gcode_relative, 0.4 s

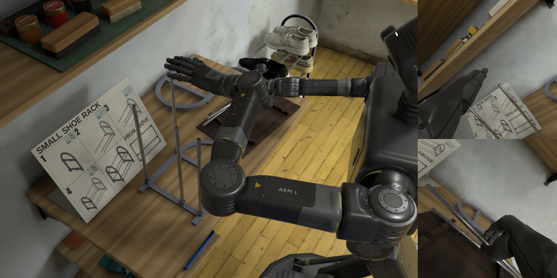R 471 -469 83, 45 -13 -88, 85 -24 47, 4, tips 16 37 124, 21 57 126, 4 55 125, -13 53 122, -27 54 109. L 536 -108 390, 55 -14 -82, -79 22 -57, 30, tips 55 -104 75, 27 -144 96, 5 -154 102, -18 -145 98, -39 -120 88. Base. Camera 195 765 1170, 22 -65 -73, -95 -32 0

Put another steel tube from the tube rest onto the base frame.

T1 G91 G1 X-0.9 Y69.1 Z44.1 A14.4 B-1.9 C2.0 S0.0
T2 G91 G1 X0.0 Y0.0 Z0.0 A0.0 B0.0 C0.0 S30.1
